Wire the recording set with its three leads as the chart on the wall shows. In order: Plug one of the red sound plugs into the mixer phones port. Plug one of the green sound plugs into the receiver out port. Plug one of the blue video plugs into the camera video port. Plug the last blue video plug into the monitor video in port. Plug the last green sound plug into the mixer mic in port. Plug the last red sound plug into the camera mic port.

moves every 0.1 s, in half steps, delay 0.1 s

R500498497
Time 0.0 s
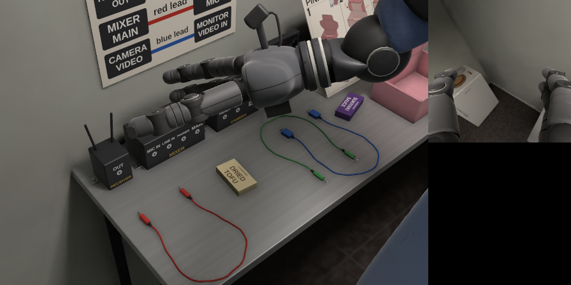C543 R481598374405531503515536592152t500408677i515590678m485590678e598532467

hold
hold
R498500496
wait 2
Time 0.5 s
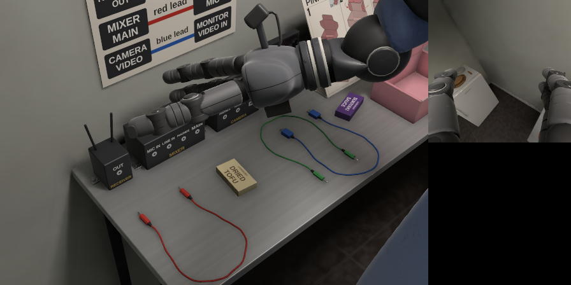C543 R481598374405531503515536592152t500408677i515590678m485590678e598532467

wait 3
Rt500501500i500499500m500499500
R498500496t500509500i500491500m500491500
R495500496t500512500i500488500m500488500
R495500496t500511499i500489499m500489499
Rt500508499i500490499m500490499
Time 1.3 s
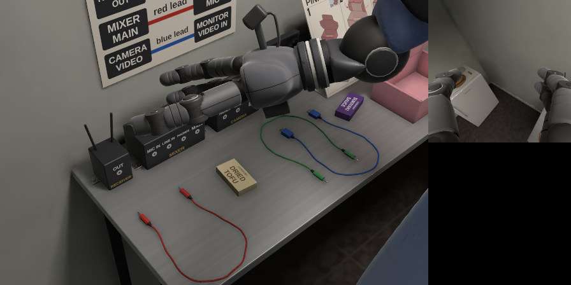C543 R480598374405531503515536592139t500418677i515580679m485580679e597532467

Rt500507500i500489500m500489500
Rt500506500i500488500m500488500
Rt500506500i500488500m500488500
Rt500507500i500488500m500488500
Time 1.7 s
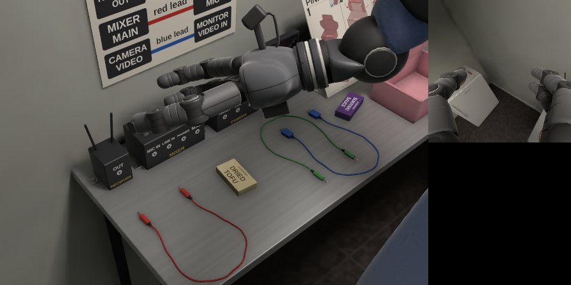C543 R480598374405531503515536592117t500427677i515566678m485566678e597532467

R498498496t500508500i500488500m500488500
R498498493t500508500i500488500m500488500
Rt500509500i500488498m500488498
Rt500509500i500488493m500488493
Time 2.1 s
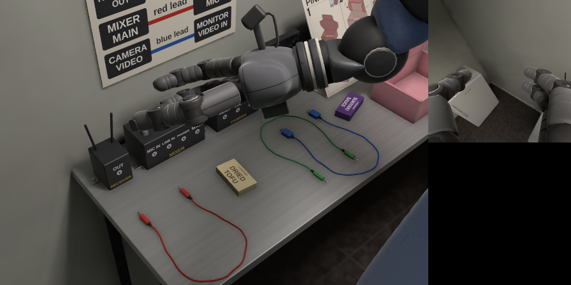C543 R480598373405531503515536592093t500436677i515552678m485552678e597532466

Rt500510500i500488488m500488488
Rt500510500i500487485m500487485
Rt500510499i500489489m500489489 B500501501
Rt500512491i500490494m500490494 B496508508
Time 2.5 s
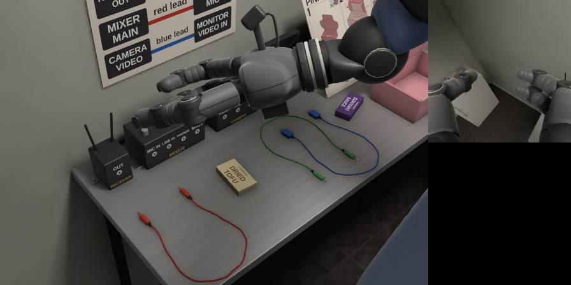C543 R480598373405531503515536592064t500448677i515535664m485535664e597532466

Rt500512486i500491498m500491498 B489521520
Rt500511484i500494499m500494499 B482534532
Rt500510490i500494500m500494500 B478542540
Rt500508495 B477544542
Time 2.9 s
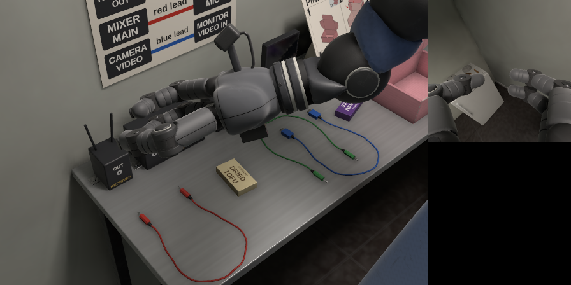C543 R470598356405531496508536593039t500464661i515525660m485525660e582532458

Rt500507499i500498500m500498500 B479540538
Rt500506500 B484530528
Rt500506500 B491517515
Rt500503499i500499499m500499499
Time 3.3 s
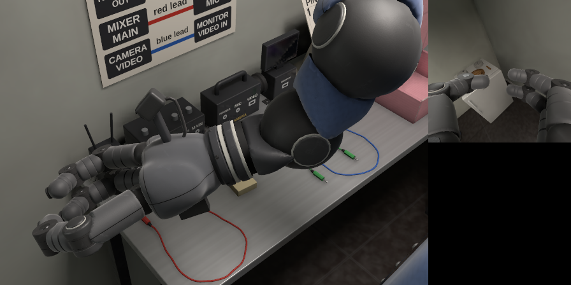C543 R455599328406532487500536593028t500472659i515523660m485523660e557532441

Rt500501500i500500499m500500499
Ri500499500m500499500
Rt500502499i500498499m500498499
Rt500501500i500500501m500500501
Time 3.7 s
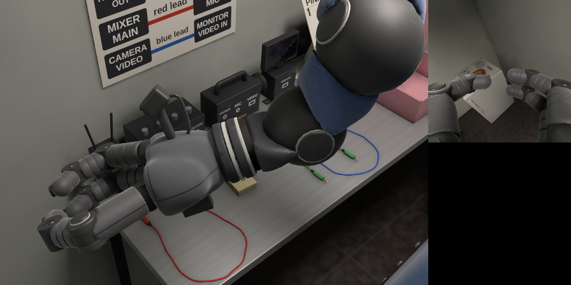C543 R456598329406531487499536593025t500474659i515522660m485522660e555532440

Rt500501500
hold
Ri500501500m500501500
hold
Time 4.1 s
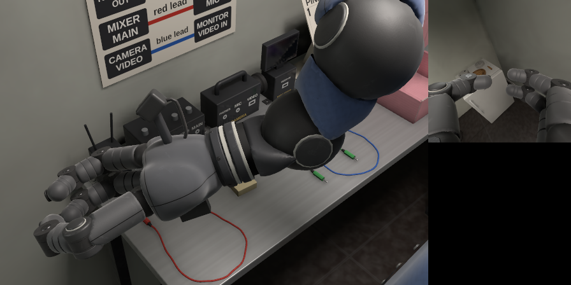C543 R456598328406531487499536593024t500476658i515522660m485522660e555532440

hold
R503508506493504498500
R506520519483510497500
R510536537469520493500
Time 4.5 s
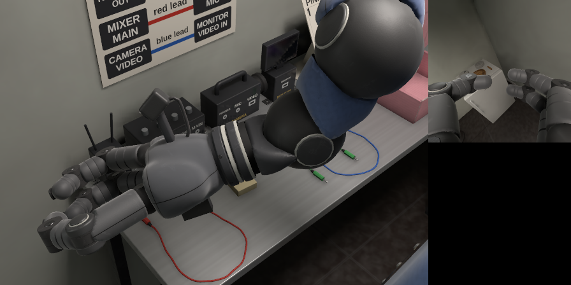C543 R456600330406532488501540592024t500476658i515523660m485523660e555532440

R514550553458526490500
R518560563451530488500
R518564569447534487500
R517566569444536487500
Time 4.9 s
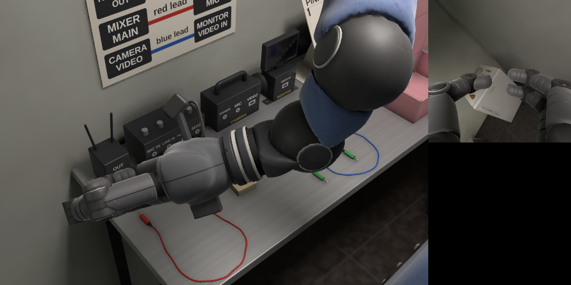C543 R460611343406535495521566572024t500476658i515523660m485523660e556536445

R519566570444536487500
R519566570445534485500e528540548
R519566570445534485500
R519566570444534487500
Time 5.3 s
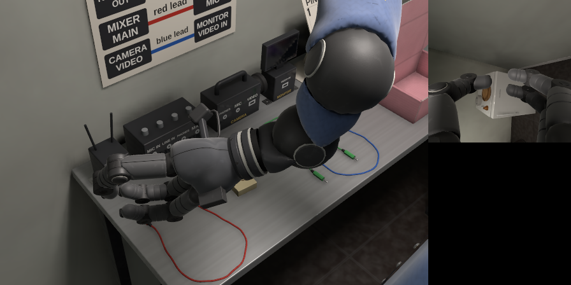C543 R464626359410543502541586530024t500476658i515523660m485523660e560544453

R519566570445534488500
R517564571447534487500
R516564570445534485500
R516564570444534487500
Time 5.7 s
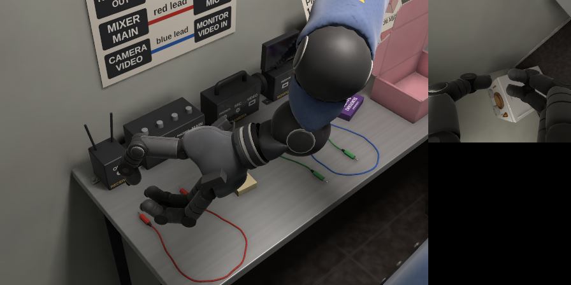C543 R468641375415552504550584481024t500476658i515523660m485523660e569560468

R519564570444534487500e591606574
R517566571445534485500e602604569
R517566571445534485500
R516566570448536486500
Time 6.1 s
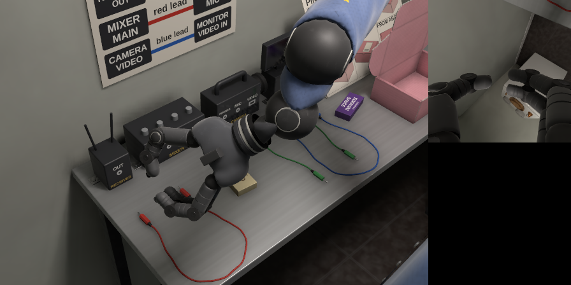C543 R473656391421561502546562436024t500476658i515523660m485523660e587581483

R515566568451540486500
R513568567455544481500
R513568564458546479500
R511568561464550476500e515512505
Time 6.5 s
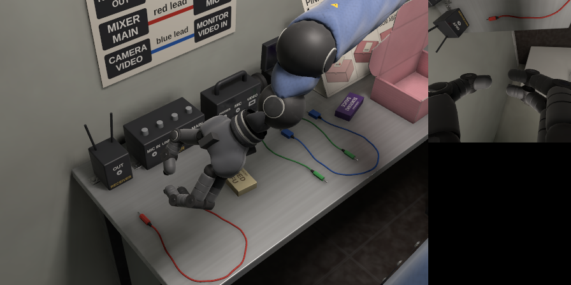C543 R477671407429570501526528408024t500476658i515523660m485523660e603598490

R511568558468552472500
R508566555476552468500
R507564554479552465500
R508562553480554464500
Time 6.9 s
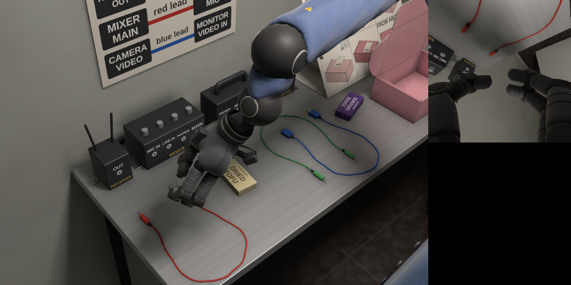C543 R480687420446584507491503400024t500476658i515523660m485523660e601599490

R507562551480554464500e445482483
R507564551481554463500e441462478
R505562553483552464500e443464477
R504558548481550465500e446474477
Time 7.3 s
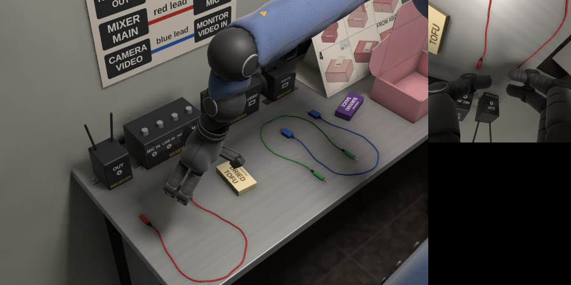C543 R482702432474596509452495412024t500476658i515523660m485523660e590595487

R506556547483548467500e451484480
R504546540487538474500e457484480
R502532528491528481500e467492485
R502514514495516489500e482502492
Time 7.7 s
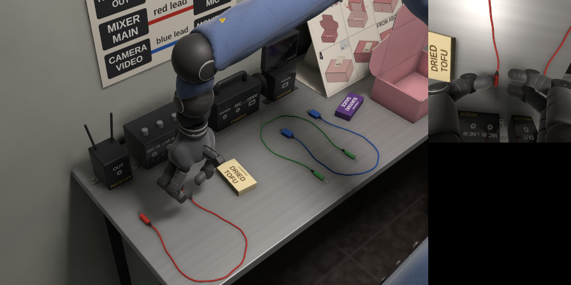C543 R484714442496600501426498433024t500476658i515523660m485523660e580590482

R501504504
hold
hold
R499498496
hold
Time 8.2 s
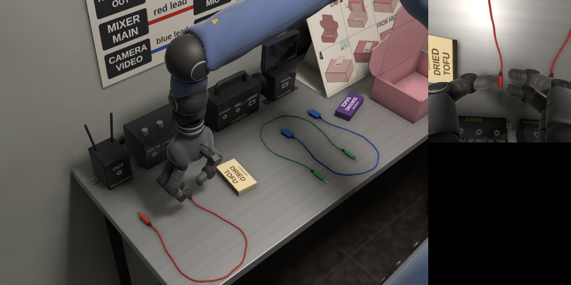C543 R484715443500600500423500436024t500476658i515523660m485523660e577590481

hold
R497498497
hold
hold
R496516498500498500500
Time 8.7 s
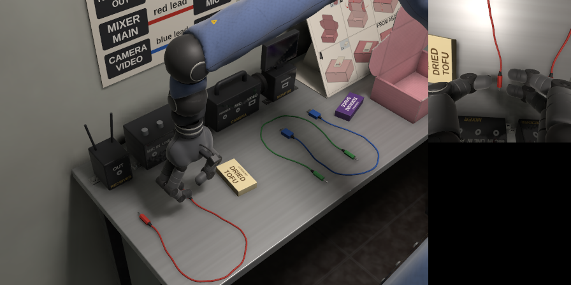C543 R484715443500600500423500436024t500476658i515523660m485523660e577590481

R494534500500496500500
R494544500500496500500
R494542500500496500500
R499534499
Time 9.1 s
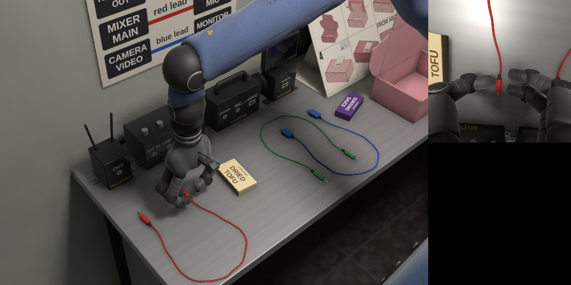C543 R483723444500600499425500434024t500476658i515523660m485523660e575595481

R499524499e493512498
R500512497e497508500
R500504497
Rt500500501
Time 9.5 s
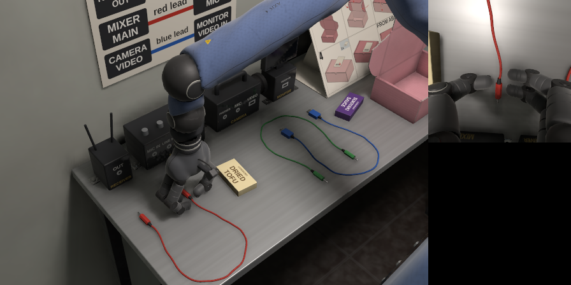C543 R483727444500600500425500434024t500476658i515522660m485522659e574598481

hold
Rt500504501i500496501m500497501
Rt500505501m500496501
Ri500495501m500496501
Rt500503500i500495500m500495500
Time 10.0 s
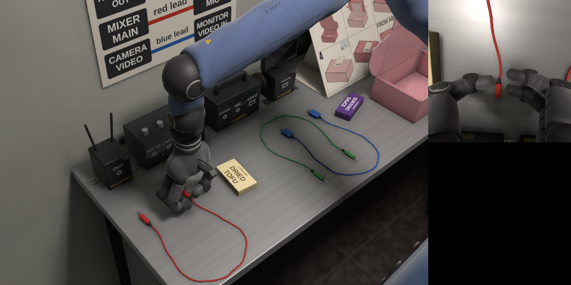C543 R483727444500600500425500434017t500480658i515519660m485520660e574598481

Rt500502500i500495500m500495500
Rt500503500i500495500m500495500
Ri500496501m500496501
Rt500503501i500496501m500496501
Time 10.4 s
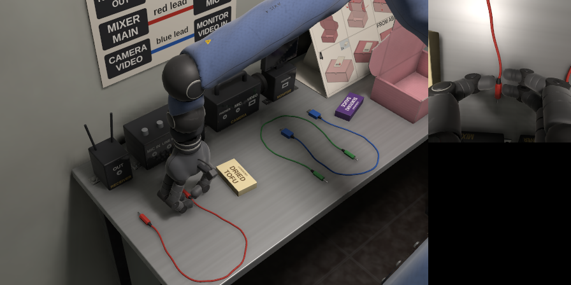C543 R483727444500600500425500434008t500483658i515514659m485514659e574598481

Rt500498501i500496501m500496501
Ri500495500m500501500
Ri500495500
Ri500495500
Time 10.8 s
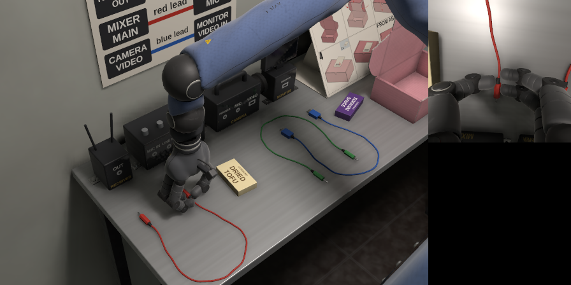C543 R482727444500600500425499434006t500482658i515509660m485512660e574598481

Ri500495501
hold
Rt500503499i500499499m500498499
Rt500507498i500497498m500495499
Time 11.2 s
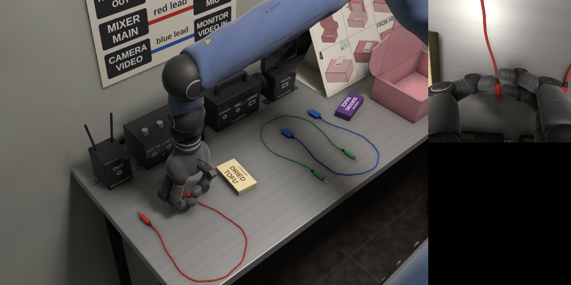C543 R482727444500600500425500434005t500482658i515505660m485514660e574598481

Rt500510496i500495496m500493497
Ri500495497
Rm500493497
hold
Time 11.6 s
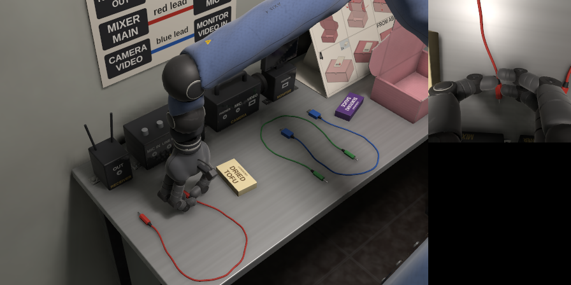C543 R482727444500600500425499434001t500485657i515505659m485513659e574598481

hold
R503486497
R503468497
R500458497t500506498i500495498m500494498
R499460499t500503499i500497499m500496499
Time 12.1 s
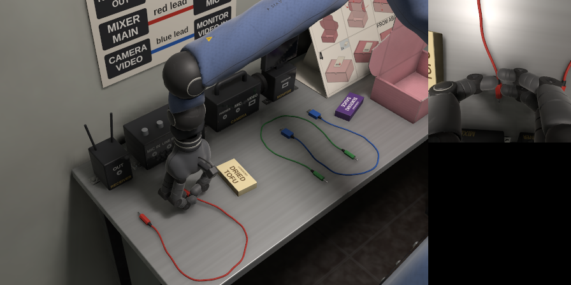C543 R483724444500600500425500434001t500486657i515505659m485513659e575596481

R499474499
hold
R500498497
hold
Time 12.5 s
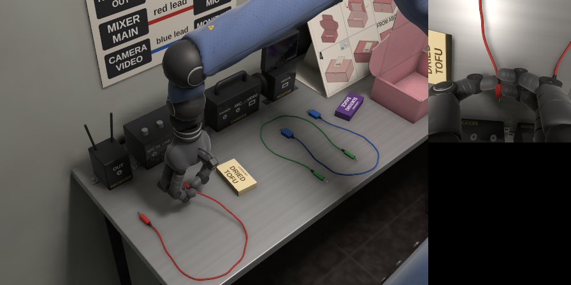C543 R483719444500600500425500434001t500485658i515505660m485513660e576593481

R500496500501500501500
R507488516504502504500
R516476537508504509500e543478514
R526466560511506515500
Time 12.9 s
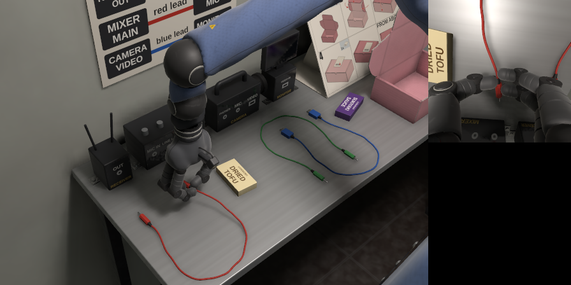C543 R483718445498600501425499434002t500485658i515505660m485513660e578593482

R531460577514506517500
R537472580508510512500
R538490576503512503500
R536508565497512494500e538506511
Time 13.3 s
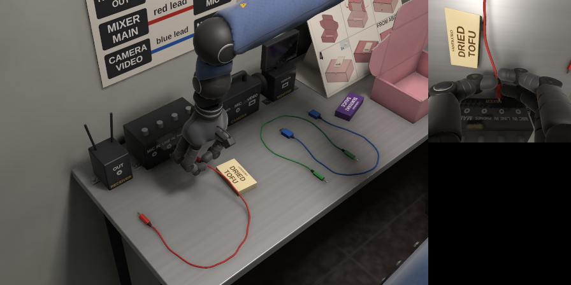C543 R490711461489599509421497438002t500485658i515505660m485513660e594588487

R532520552492510488500e517510506
R527522541491510487500
R524518532492508488500
R516508518496506493500
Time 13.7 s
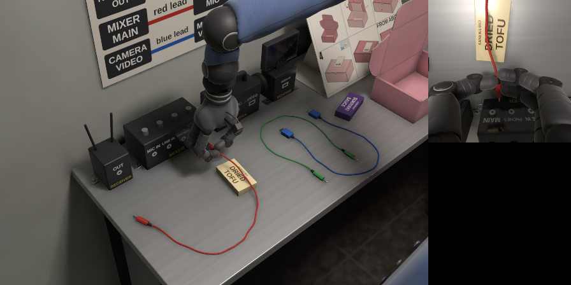C543 R498715474496600504416499445002t500485658i515506660m485513660e600589489

hold
R500498497
hold
R496498498
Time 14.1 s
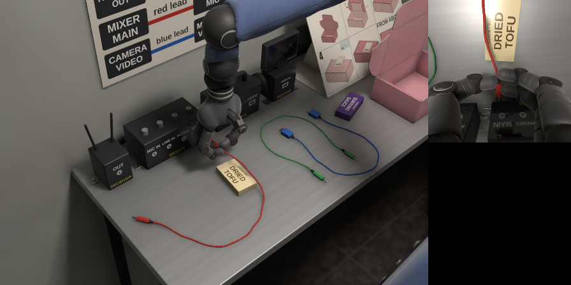C543 R500716476499600502415500448002t500485658i515506660m485513660e600590489

R488498508
R480500516
R475500520
R477498519501498501500
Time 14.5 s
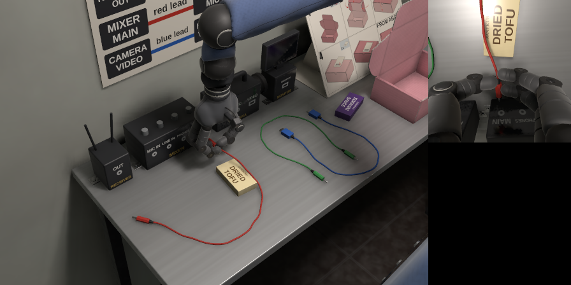C543 R498717478499600502415500448002t500485658i515506660m485513660e599591488

R485496511
hold
hold
hold
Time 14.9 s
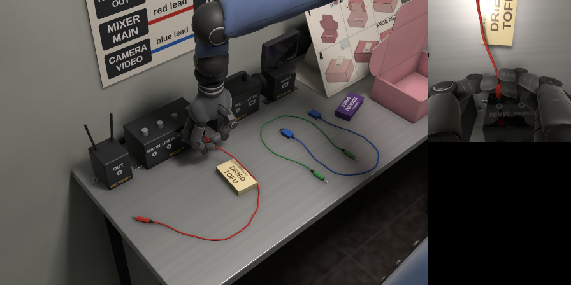C543 R495717481498600502415500447002t500485658i515506660m485513660e597591488

R497492500503500500500
R493486504504500502500
R493490504
R494502503
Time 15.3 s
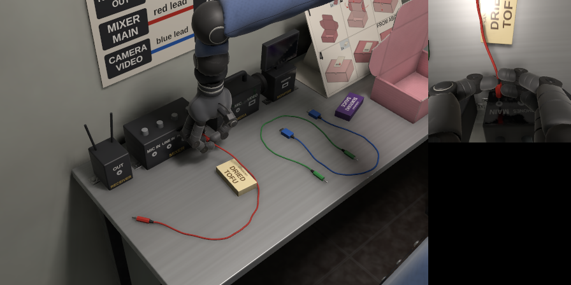C543 R494716482498600504415500447002t500485658i515506660m485513660e596591488

R496508504
R494506505
R494500503
R494496503
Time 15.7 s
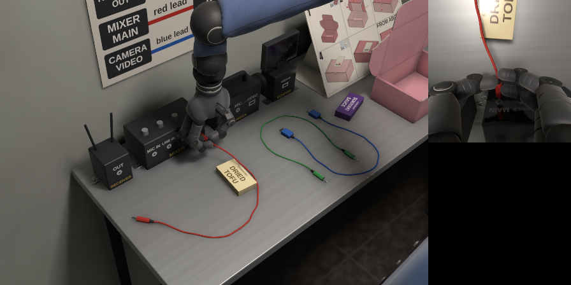C543 R493717483498600504415500447002t500485658i515506660m485513660e596592488

Rt500504498m500495498
R494496505t500505498i500495497
Rt500506497m500494497e492496497
Rt500507497i500494496m500493497
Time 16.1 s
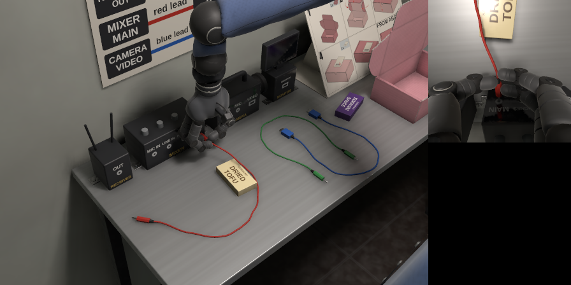C543 R493717484497600504415500447001t500485658i515506660m485512660e595592488

Rt500508496i500493496m500493496
Rm500492496
R496498504
R502498496
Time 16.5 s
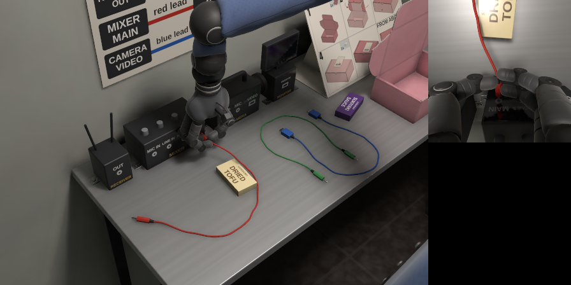C543 R493717484497600504415500447000t500485658i515505660m485512660e595591487

R507498490
R507498490
Rt500506498i500495498m500494498
Rt500504499i500497498m500496498
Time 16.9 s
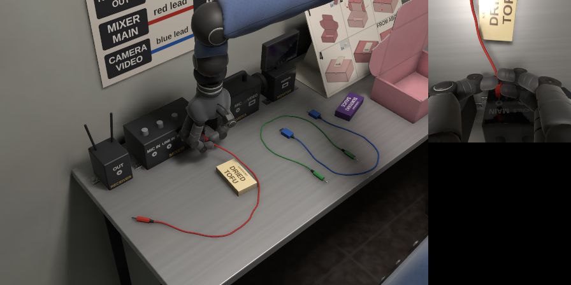C543 R494717483497600505415500447000t500486658i515505660m485512660e596591488

hold
Rm500495498
hold
R500494497
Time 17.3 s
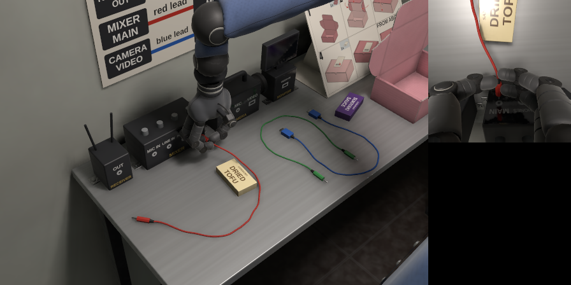C543 R494717482497600504415500447001t500485658i515505661m485512661e596590488

R502486496
R502486496
R499496501
R494504505
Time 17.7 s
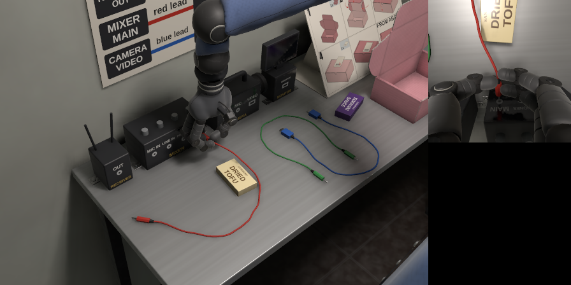C543 R494715482497600504415500447001t500485658i515506661m485512661e597590488

R493506504
R494504503
R497500503
R497496503
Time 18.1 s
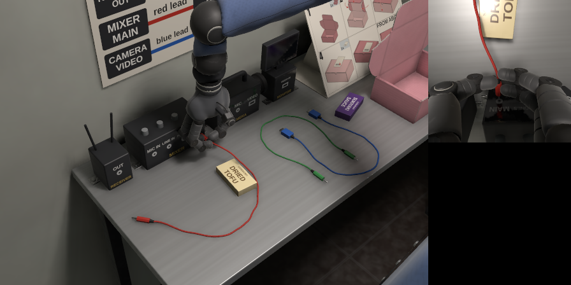C543 R493717484498600504415500447001t500485658i515506661m485512661e596591488

R496496504t500505498i500495497m500495497
R494496503t500506497i500494497m500494497
Rt500507496i500494496m500493496
Rt500508496i500493496
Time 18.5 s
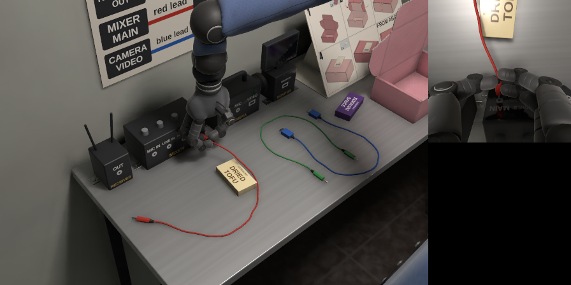C543 R493716484498600504415500447001t500485658i515505661m485512661e595591488

Rm500492496
Rt500509495i500492495m500491495
R499498499
R504498493
R507498490
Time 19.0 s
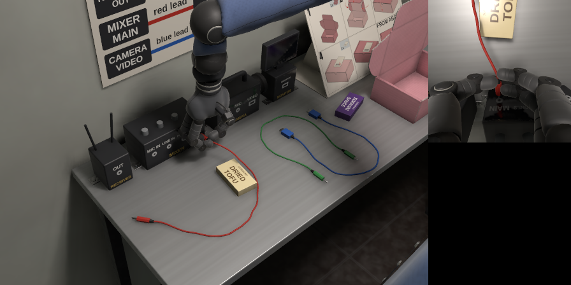C543 R493716484497600504415500447000t500485658i515504660m485512661e595591488

R505496490t500508496i500494496m500492496
Rt500505498i500496498m500494497
Rt500504498i500497498m500495497
hold
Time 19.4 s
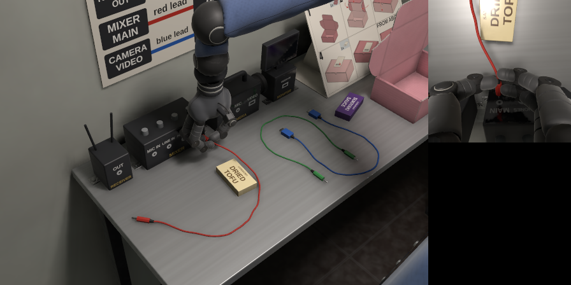C543 R494716483497600504415500447001t500485658i515505661m485512661e596591488

R500492497
R502484493i500496497
R500484494
R497494500
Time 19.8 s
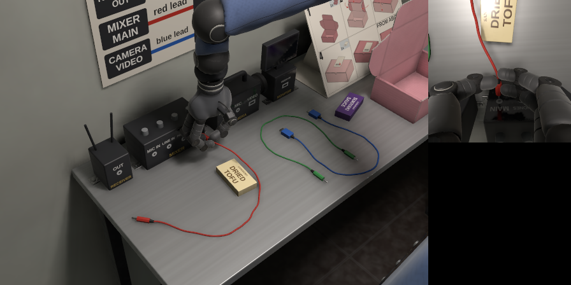C543 R494715482497600504415500447001t500485658i515505661m485512661e597590488

R494504505
R494506505
R494504503
R496500501
